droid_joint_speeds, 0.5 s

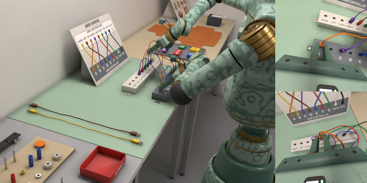R joints 106 43 -125 115 48 -68 -62, 567 -208 159, 72 0 -70, 1 -100 1, 15. L joints 51 9 -88 107 41 -121 -51, 433 -26 67, 70 1 -71, 0 -100 -1, 15. Torso joints 326. Base. Camera 79 1321 729, 30 -84 -45, -93 -37 7

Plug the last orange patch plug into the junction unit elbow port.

[0.00, 0.00, 0.00, 0.00, 0.00, 0.00, 0.00, 1.00, 0.00, 0.00, -0.05, -0.06, -0.06, 0.10, 0.00, 1.00, 0.000, 0.000, 0.000, 0.000]
